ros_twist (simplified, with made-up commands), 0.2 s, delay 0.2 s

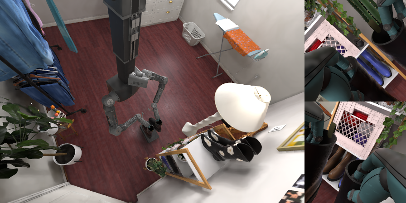R 426 21 502, 36 22 -91, 92 6 38, 2, tips 16 39 123, 23 57 125, 4 55 124, -10 43 56. L 450 159 514, 42 1 -91, -82 44 -37, 5, tips 15 -33 125, 23 -56 125, 6 -50 126, -11 -43 56. Base. Camera 559 -451 2167, -19 41 -89, 69 70 17

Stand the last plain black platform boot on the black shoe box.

right_twist: {linear: {x: -0.004, y: 0.009, z: -0.169}, angular: {x: -0.01, y: 0.02, z: 0.01}}
right_gripper: {position: 0.000}
right_thumb: {thumb_x: 0.000, thumb_y: 0.000, thumb_z: 0.000}
right_index: {index_x: 0.000, index_y: 0.000, index_z: 0.000}
right_middle: {middle_x: 0.000, middle_y: 0.000, middle_z: 0.000}
right_ring: {ring_x: 0.000, ring_y: 0.000, ring_z: 0.000}
left_twist: {linear: {x: -0.002, y: -0.021, z: -0.178}, angular: {x: 0.00, y: 0.01, z: -0.03}}
left_gripper: {position: 0.000}
left_thumb: {thumb_x: 0.000, thumb_y: 0.000, thumb_z: 0.000}
left_index: {index_x: 0.000, index_y: 0.000, index_z: 0.000}
left_middle: {middle_x: 0.000, middle_y: 0.000, middle_z: 0.000}
left_ring: {ring_x: 0.000, ring_y: 0.000, ring_z: 0.000}
cmd_vel: {linear: {x: 0.000, y: 0.000}, angular: {z: 0.00}}
